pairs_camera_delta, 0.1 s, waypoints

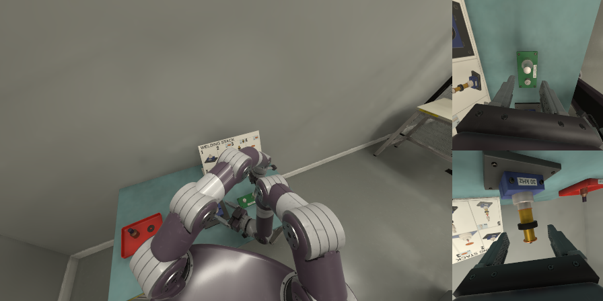R -20 301 762, -79 -22 57, -58 58 -58, 80. L 164 204 848, -1 72 70, 19 69 -70, 52. Base. Camera 886, 0 -71 -70

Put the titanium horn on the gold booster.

R: position x=-1 y=+0 z=+0 rotation rx=-0.1 ry=+0.1 rz=-0.1 | L: position x=+18 y=+11 z=+24 rotation rx=+0.4 ry=-1.2 rz=-2.1 | base forward=+0 left=+1 turn_left=-0.1
